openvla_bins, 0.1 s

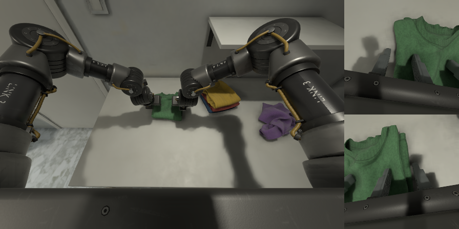R 45 -61 720, -9 4 100, 100 4 9, 44. L -100 -67 722, 14 5 99, 99 3 -14, 44. Base. Head 0 54. Camera 574, 0 -58 -81

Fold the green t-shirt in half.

127 130 130 128 128 128 103 128 129 129 128 128 128 103 128 128 128 128 128
